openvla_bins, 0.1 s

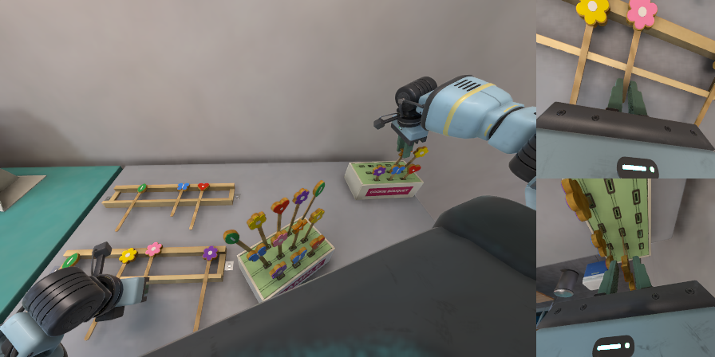R 469 -95 675, 32 65 69, -6 -71 70, 25. L -320 278 485, -5 45 89, 99 -8 9, 11. Base. Head -21 43. Camera 574, 0 -73 -69

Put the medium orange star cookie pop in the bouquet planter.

128 128 128 128 128 128 85 128 128 128 128 128 128 20 128 128 128 128 128
